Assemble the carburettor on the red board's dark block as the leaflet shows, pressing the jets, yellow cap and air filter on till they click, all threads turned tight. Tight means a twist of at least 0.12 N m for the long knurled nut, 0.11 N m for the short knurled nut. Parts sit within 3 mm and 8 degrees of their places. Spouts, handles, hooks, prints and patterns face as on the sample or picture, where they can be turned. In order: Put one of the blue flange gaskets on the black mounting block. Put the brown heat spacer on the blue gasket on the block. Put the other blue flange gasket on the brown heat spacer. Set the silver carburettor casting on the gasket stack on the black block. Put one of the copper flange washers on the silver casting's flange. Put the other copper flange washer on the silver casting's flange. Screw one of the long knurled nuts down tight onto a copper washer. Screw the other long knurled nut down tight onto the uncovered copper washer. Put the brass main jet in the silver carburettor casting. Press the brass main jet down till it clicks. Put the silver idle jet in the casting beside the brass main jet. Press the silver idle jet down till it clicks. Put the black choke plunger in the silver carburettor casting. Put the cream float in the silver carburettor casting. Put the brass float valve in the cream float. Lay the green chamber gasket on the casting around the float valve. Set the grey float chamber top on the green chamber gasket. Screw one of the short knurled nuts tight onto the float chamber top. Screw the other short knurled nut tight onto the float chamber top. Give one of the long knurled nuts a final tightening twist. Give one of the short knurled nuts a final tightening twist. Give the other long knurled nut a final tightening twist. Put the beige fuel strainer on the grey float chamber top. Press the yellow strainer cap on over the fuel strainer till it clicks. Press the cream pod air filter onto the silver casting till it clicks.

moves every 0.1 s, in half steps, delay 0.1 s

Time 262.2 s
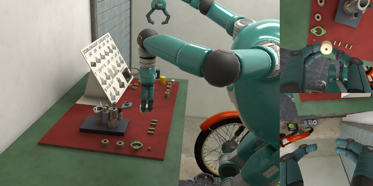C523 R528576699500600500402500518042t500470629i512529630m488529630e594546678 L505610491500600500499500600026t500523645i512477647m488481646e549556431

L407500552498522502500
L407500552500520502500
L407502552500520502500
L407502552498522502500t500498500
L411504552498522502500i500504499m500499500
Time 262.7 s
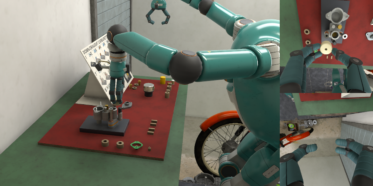C523 R528576699500600500402500518042t500470629i512529630m488529630e594546678 L479610506500600500519500598025t500522645i512477647m488482646e531562454

L428518540500516502500t500499500
L451534528500512502500
L473538513i500503499m500499500
L490534503
L500520498t500499499
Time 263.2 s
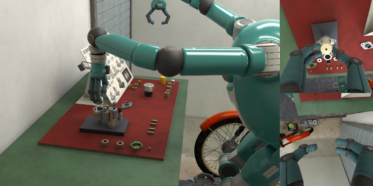C523 R528576699500600500402500518042t500470629i512529630m488529630e594546678 L463615515501600499533500595026t500522646i512477647m488481646e524565473

Lm500499500
L500500500t500498499
Lt500496499i500505499m500501500
Lt500495499m500502500
hold
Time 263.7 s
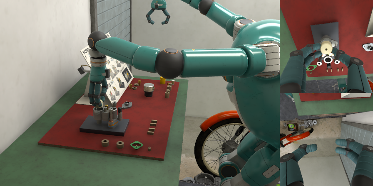C523 R528576699500600500402500518042t500470629i512529630m488529630e594546678 L463618515500600499532501595027t500523645i512477647m488480646e524566473

hold
Lt500497499
Lt500498500i500504499
L498504500t500499500m500499500
L498508500498502500500
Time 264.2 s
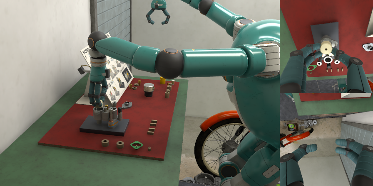C523 R528576699500600500402500518042t500470629i512529630m488529630e594546678 L463618515500600500532501595025t500522646i512477647m488482646e524566473

L498510500i500503499m500498500
L500510500
L500510500t500499499
L500508500
L500508500t500497499i500504499m500501500
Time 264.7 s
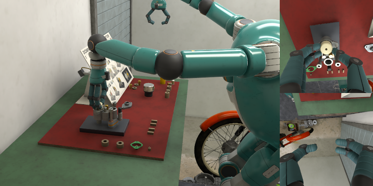C523 R528576699500600500402500518042t500470629i512529630m488529630e594546678 L462621515500600499533501594025t500522645i512478647m488480646e524567473

L500508500t500496499i500503499m500502500
Li500503499
L498502500
Lt500499500i500502500
hold
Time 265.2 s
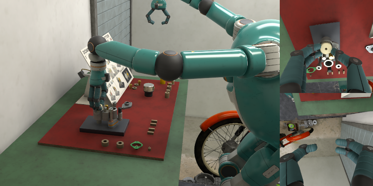C523 R528576699500600500402500518042t500470629i512529630m488529630e594546678 L462622515500600499533501594021t500519645i512480646m488482646e524568473

Li500502500
Lt500501500i500501500m500499500
Li500500499
Lt500506500i500494500m500494500
Lt500506500m500494500
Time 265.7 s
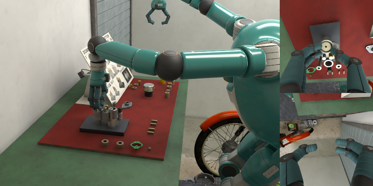C523 R528576699500600500402500518042t500470629i512529630m488529630e594546678 L462622515500600499533502594021t500520645i512481646m488481646e524568473

Lt500506501
hold
hold
hold
L500476502t500495500i500504500m500504500
L503458508500502502500
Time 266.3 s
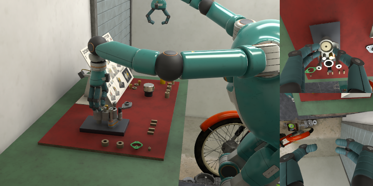C523 R528576699500600500402500518042t500470629i512529630m488529630e594546678 L463622515500600498534502594033t500526646i512475646m488475646e524568473

L521456530500512502500t500494499i500504500
L542468556500524500500t500495499i500504500m500504500
L554482575500530498500t500496500i500504500m500504500
L561494584500534498500i500504500
L564500586500536498500t500498500i500502500
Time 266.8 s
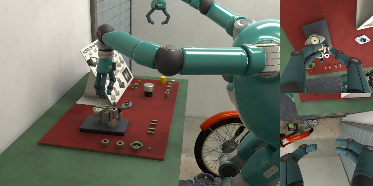C523 R528576699500600500402500518042t500470629i512529630m488529630e594546678 L470613526499600499547502588020t500519645i512481646m488481646e523564475

L562500586502536500500t500491497i500507498m500507498
L561500584502536500500t500497499i500501500m500501500
L561500584500536500500t500502501m500500501
L561500584500536498500
L562500586500536498500
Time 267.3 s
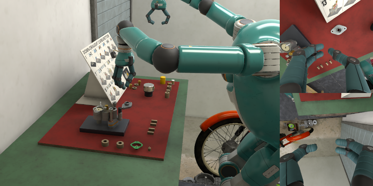C523 R528576699500600500402500518042t500470629i512529630m488529630e594546678 L487613549498600499574502567012t500514644i512485646m488485646e522565485

L564500586502536500500
L563500584502536500500
L561500584500536498500
L561500584500536498500
L562500586500536500500
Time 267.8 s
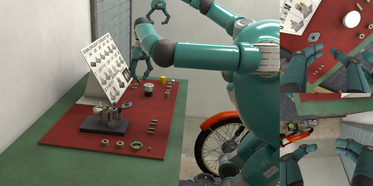C523 R528576699500600500402500518042t500470629i512529630m488529630e594546678 L504613572499600499593501538017t500518646i512484646m488483647e522565502

L562500586502536500500
L561500584502536500500
L561500584500536500500
L561500584500536500500
L563500584500534500500
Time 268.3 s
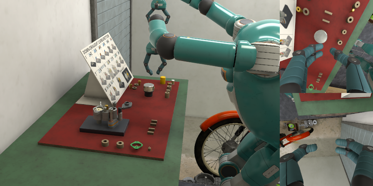C523 R528576699500600500402500518042t500470629i512529630m488529630e594546678 L521613596499600500600501504017t500518646i512484646m488483647e528564523

L564502586500536500500
L561506584502536500500
L554528573502530500500
L543552560500524500500
L526570537500516500500
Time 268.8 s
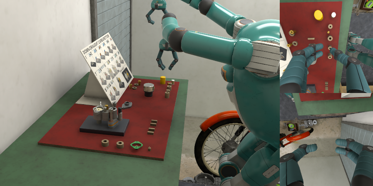C523 R528576699500600500402500518042t500470629i512529630m488529630e594546678 L537616618500600500596500472017t500518646i512484646m488483647e542564544

L510578515
L502564502502502500500
L500544500
L500522500
hold
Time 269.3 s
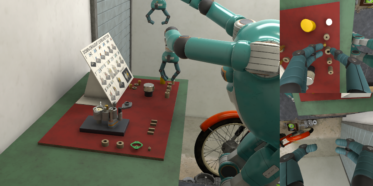C523 R527576699500600500402500518042t500470629i512529630m488529630e594546678 L540633623500600500594500465017t500518646i512484646m488483647e547572549

L500500500
hold
hold
L496510498
L492522499500500502500
L494528499
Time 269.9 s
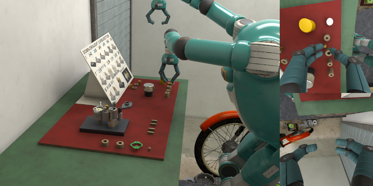C523 R528576699500600500402500518042t500470629i512529630m488529630e594546678 L540635623500600500594500465017t500518646i512484646m488483647e547573549

L498524500
L498514500
hold
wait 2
Lt500494500i500504501m500506500
hold
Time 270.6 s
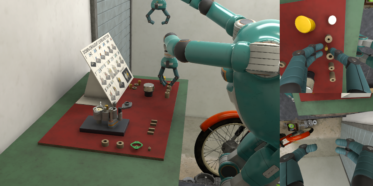C523 R528576699500600500402500518042t500470629i512529630m488529630e594546678 L539640623499600500594501465017t500518646i512484646m488483647e547576549

Lt500494500i500505500m500506500
Lt500494500i500506500m500506500
Lt500494500i500506500m500506500
Lt500494500i500506500m500506500
Lt500498499i500503499m500502499
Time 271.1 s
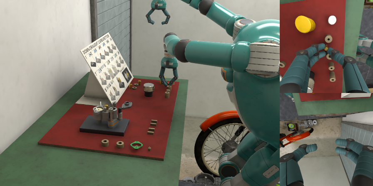C523 R528576699500600500402500518042t500470629i512529630m488529630e594546678 L539639623499600500594501465001t500509646i512489648m488492647e547576549

Lt500496497i500505497m500502498
L500502500
Lt500493497i500508497m500503499
hold
hold
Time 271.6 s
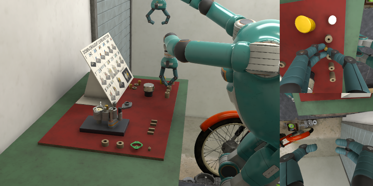C523 R528576699500600500402500518042t500470629i512529630m488529630e594546678 L539640623499600500594501465000t500508645i512489647m488496645e547576549

L500478500
L500454500t500495499
L500428498
L497412494500498500500
L486408479500492500500
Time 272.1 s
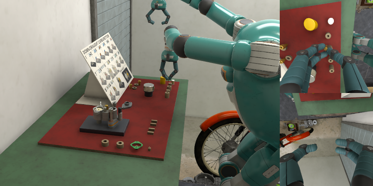C523 R528576699500600500402500518042t500470629i512529630m488529630e594546678 L539628623499600500594501465000t500508646i512489648m488496645e546571549

L472420461498486498500
L455448439498478498500
L443478422500470500500
L438494412500466500500
L438500412500468500500
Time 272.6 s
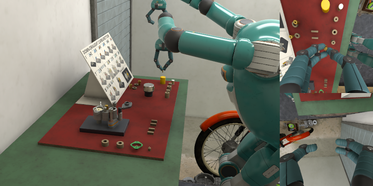C523 R528576699500600500402500518042t500470629i512529630m488529630e594546678 L528613608499600500599501484000t500508646i512489648m488496646e536562536

L438500414500468500500
L438500414500468498500
L438500414498468498500
L438502414498468500500
L438500414500468500500
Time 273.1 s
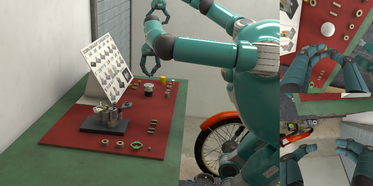C523 R528576699500600500402500518042t500470629i512529630m488529630e594546678 L512613584499600500599501515000t500508646i512489648m488496646e525563513

L438500414500468500500
L438500414500466500500
L441500416500468500500
L438500414498468500500
L438500412498468500500
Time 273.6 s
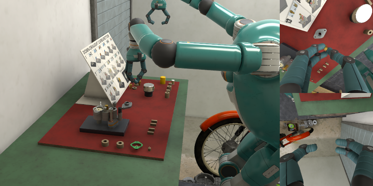C523 R528576699500600500402500518042t500470629i512529630m488529630e594546678 L495613560499600500590501544000t500508646i512489648m488496646e522564493

L438500414500468500500
L438502414500468500500
L438500414498468500500
L438500414498468500500
L438500414500468500500
